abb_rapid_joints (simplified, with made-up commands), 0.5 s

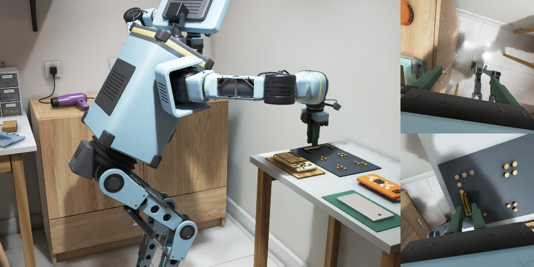R joints 133 61 -108 97 -86 81 39, 527 -382 37, 0 0 -100, -7 -100 0, 21. L joints 18 119 40 127 126 -90 51, 354 310 243, 0 0 -100, 0 -100 0, 110. Torso joints 333. Base. Camera -549 -1665 590, 41 86 -31, 90 -43 0
T_ROB_R: MoveAbsJ [132.9,61.4,-107.9,97.3,-86.1,81.0,38.7], v10, fine, tool0;
T_ROB_R: g_MoveTo 20.6;
T_ROB_L: MoveAbsJ [17.8,118.9,40.4,127.3,126.2,-90.3,51.3], v10, fine, tool0;
T_ROB_L: g_MoveTo 110.0;
Set_torso [333.2];
Set_base [0.0,0.0,0.0];

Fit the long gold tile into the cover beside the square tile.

T_ROB_R: MoveAbsJ [132.2,61.3,-108.0,97.2,-86.6,80.2,38.8], v10, fine, tool0;
Set_base [0.1,0.0,0.0];
